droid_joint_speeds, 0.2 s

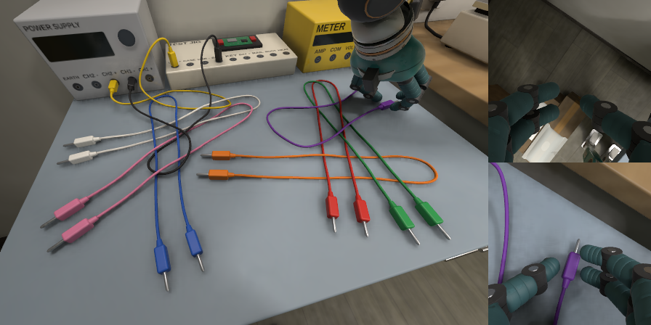R joints 71 57 -90 105 -127 100 35, 423 -360 22, 11 -65 -75, -84 -47 28, 18, tips 0 -18 145, 12 18 146, -12 17 147. L joints 111 88 -104 108 -92 83 -18, 449 424 239, 13 31 -94, 53 -82 -20, 18, tips 0 18 146, 12 -18 147, -12 -17 147. Torso joints 487. Base. Head -15 52. Camera 181 -19 236, 59 -15 -79, -25 -97 0

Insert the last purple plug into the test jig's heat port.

[-0.03, -0.03, -0.02, -0.05, -0.03, -0.03, 0.00, 0.85, 0.000, 0.000, 0.000, 0.000, 0.000, 0.000, 0.000, 0.000, 0.000, 0.00, 0.00, 0.00, 0.00, 0.00, 0.00, 0.00, 0.86, 0.000, 0.000, 0.000, 0.000, 0.000, 0.000, 0.000, 0.000, 0.000, 0.000, 0.000, 0.000, 0.00, 0.00, 0.00]
